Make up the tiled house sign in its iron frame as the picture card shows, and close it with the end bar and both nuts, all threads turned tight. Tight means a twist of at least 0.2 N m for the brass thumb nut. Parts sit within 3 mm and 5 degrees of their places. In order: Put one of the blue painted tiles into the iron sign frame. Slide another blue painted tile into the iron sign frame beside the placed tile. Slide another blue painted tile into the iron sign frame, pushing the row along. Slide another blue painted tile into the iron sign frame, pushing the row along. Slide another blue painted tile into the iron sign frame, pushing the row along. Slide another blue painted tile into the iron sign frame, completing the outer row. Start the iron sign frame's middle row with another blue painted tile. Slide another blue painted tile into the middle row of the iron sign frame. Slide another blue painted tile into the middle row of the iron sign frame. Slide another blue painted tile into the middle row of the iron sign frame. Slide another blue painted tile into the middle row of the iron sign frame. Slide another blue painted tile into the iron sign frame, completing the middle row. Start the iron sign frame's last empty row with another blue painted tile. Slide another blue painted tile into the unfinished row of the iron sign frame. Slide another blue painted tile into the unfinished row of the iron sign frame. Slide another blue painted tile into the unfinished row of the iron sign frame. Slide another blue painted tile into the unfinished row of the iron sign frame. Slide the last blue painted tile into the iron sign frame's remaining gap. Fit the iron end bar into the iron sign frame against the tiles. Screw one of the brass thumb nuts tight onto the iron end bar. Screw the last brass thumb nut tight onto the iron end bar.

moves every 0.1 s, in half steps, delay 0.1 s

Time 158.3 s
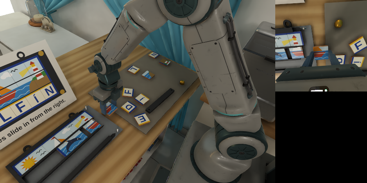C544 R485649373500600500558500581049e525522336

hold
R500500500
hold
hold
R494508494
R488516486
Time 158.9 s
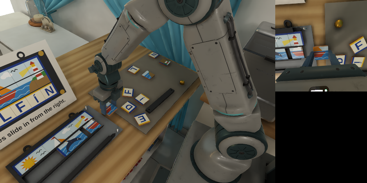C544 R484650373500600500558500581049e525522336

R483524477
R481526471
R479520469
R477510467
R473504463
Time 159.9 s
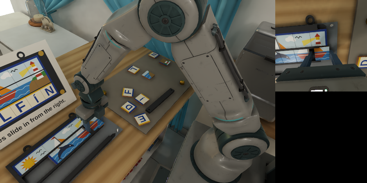C544 R472655356500600500558499581057e517527328

R494500490
hold
hold
hold
R500484500
R502466504
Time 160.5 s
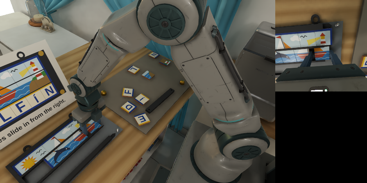C544 R471655354500600500558500581057e517526326

R513450520
R529446543500500500505
R550460576
R567478600
R576492612
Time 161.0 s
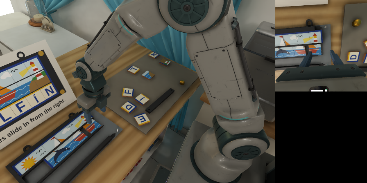C544 R478644365500600500558500581062e527520332

R576498612
R579500611e516502553
R576500612
R576500612
R576500612
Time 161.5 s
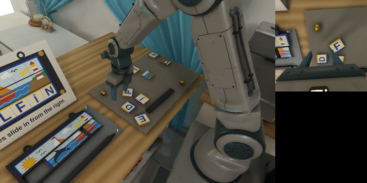C544 R496643391500600500558500581062e532520343

R576502612
R577504610
R577506610
R573508604
R561510590
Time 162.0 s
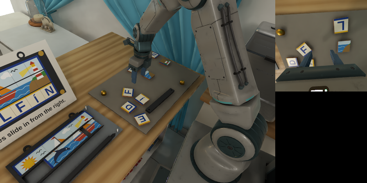C544 R518644423500600500558500581062e538526364

R550510572
R532508549
R519506531
R508502514
R504500504
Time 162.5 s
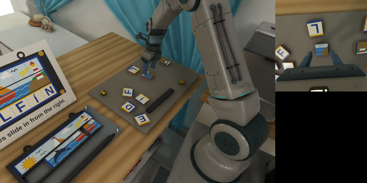C544 R527646437500600500558500581062e540530372

hold
hold
hold
R500510498
R500520496e488510504
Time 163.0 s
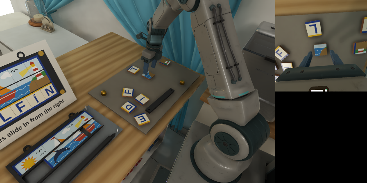C544 R527647438500600500558500581062e540530373

R500530496
R500530498
R502524500
R502516500
R500508500
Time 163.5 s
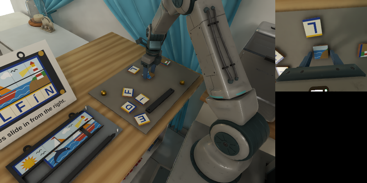C544 R528654437500600500558500581062e538533375

hold
hold
R500500498500500500479
hold
hold
hold
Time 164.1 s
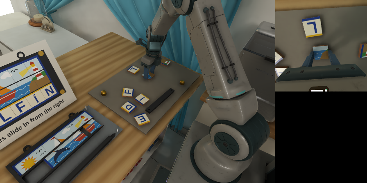C544 R528654437500600500558500581049e538534375

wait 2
R500482500
R496464498
R483452477
R468454451
R447466418
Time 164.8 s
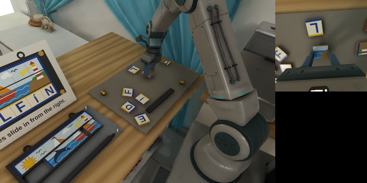C544 R526648436500600500558500581049e539530371

R429482396
R422496383
R422500383
R422502383
R422504383
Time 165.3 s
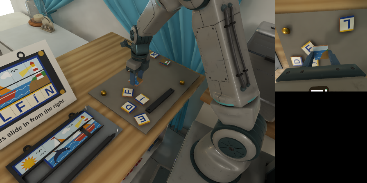C544 R507644407500600500558500581049e534521350

R424512386
R425518392
R435522406
R448520422e469508461
R466516447
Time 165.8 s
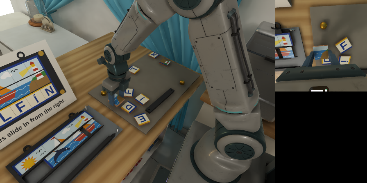C544 R490647381500600500558499581049e528521339

R479510467
R490504488
hold
R500500500
hold
hold
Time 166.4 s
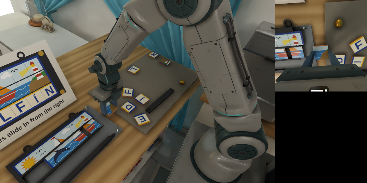C544 R485649373500600500558500581049e525522335

R496508492
R491516484
R485522476
R481524471
R479518469
R477508467
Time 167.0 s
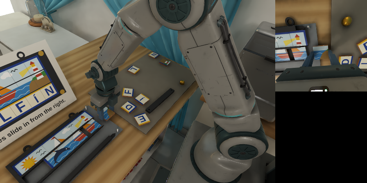C544 R482654369500600500558500581049e521524334

R473502463
R469500459500500500510
R467500455500500500508
R467500455
R475500463
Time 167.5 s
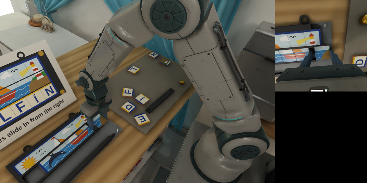C544 R475655359500600500558499581057e518526328

R483500477
R492500490
hold
hold
hold
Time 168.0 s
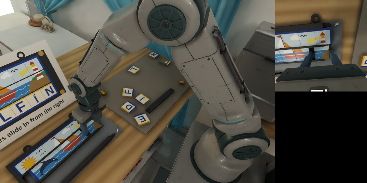C544 R471655353500600500558500581057e517527325

hold
R500484500
R502468504
R515452521500504500500
R531448543500510500505
R548460568500520500500
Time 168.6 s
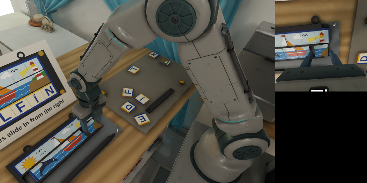C544 R472649355500600500559500581057e521524325

R561478586500534500500
R567494596500550500500
R569498598500564500500
R569500598500576500500
R569500596500586500500e493510528
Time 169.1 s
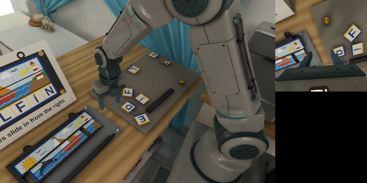C544 R489643379500600500587500549062e528520335

R569500596500592500500e487514528
R567500596500594500500
R567500598500594500500
R569500596500592500500
R569500596502592500500
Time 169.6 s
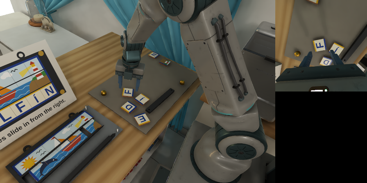C544 R505643402500600499597500475062e525524342

R569500596502592500500
R569500596500592500500
R569500596500592500500
R569500598500594500500
R567500596502592500500e484556566
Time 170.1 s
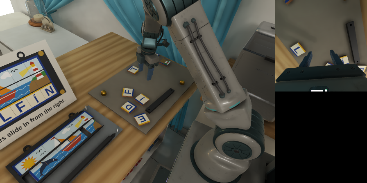C544 R523643427500600499546499411062e520533356

R567500596502590500500
R567502596500586500500
R569506596500576500500
R567510592502562500500
R559510582502546500500
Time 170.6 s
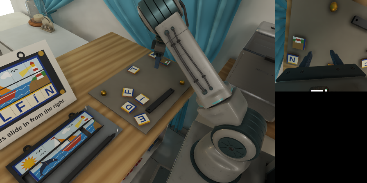C544 R540644452500600499469499405062e520548376

R548510570502532500500
R533508547500518500500
R519506529
R510502512
R504500504502500500500
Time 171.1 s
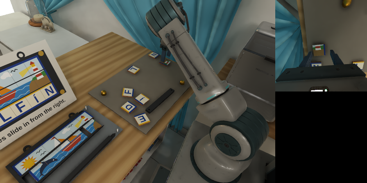C544 R551646468500600499445499416062e527558389

hold
hold
hold
R498510502
R498522506
